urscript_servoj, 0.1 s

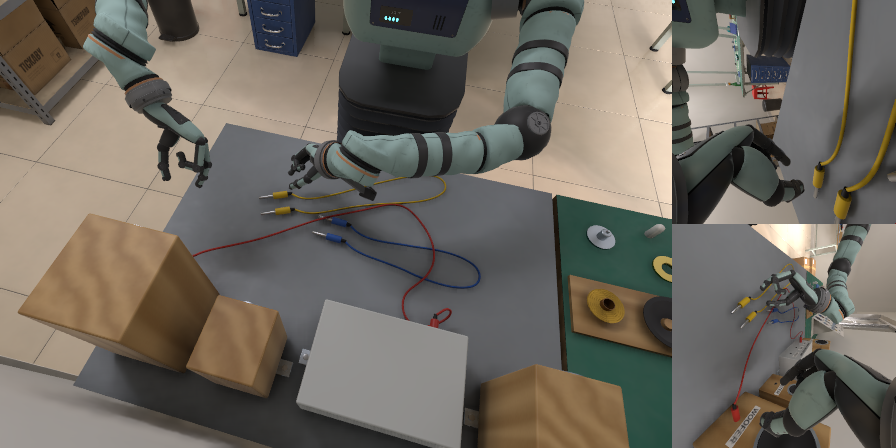R joints 67 88 -52 98 133 -51 -80, 592 -315 155, 66 -2 -75, -6 99 -9, 26, tips 12 13 104, 12 65 105, 5 37 62. L joints 81 16 -59 73 127 -74 -97, 477 -170 57, 29 -62 -73, 94 34 8, 13, tips 13 -22 104, 13 -57 106, 5 -37 62. Torso joints 174. Base. Camera 897 -2 635, -50 -9 -86, -23 97 3
servoj([1.1611, 1.5332, -0.9007, 1.7155, 2.3133, -0.8897, -1.3923]) # right
rq_move(174) # right
set_thumb([0.012, 0.013, 0.104]) # right
set_index([0.012, 0.065, 0.105]) # right
set_middle([0.005, 0.037, 0.062]) # right
servoj([1.4154, 0.2865, -1.0368, 1.2687, 2.2204, -1.2908, -1.6907]) # left
rq_move(215) # left
set_thumb([0.013, -0.022, 0.104]) # left
set_index([0.013, -0.057, 0.106]) # left
set_middle([0.005, -0.037, 0.062]) # left
set_torso([0.174])
set_base([0.000, 0.000, 0.0000])

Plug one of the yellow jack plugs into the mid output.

servoj([1.1604, 1.5332, -0.9004, 1.7154, 2.3138, -0.8892, -1.3933]) # right
rq_move(175) # right
set_index([0.013, 0.066, 0.105]) # right
servoj([1.3647, 0.2695, -1.0158, 1.2502, 2.1991, -1.2267, -1.7037]) # left
set_index([0.012, -0.057, 0.105]) # left
set_base([0.000, 0.000, 0.0006])
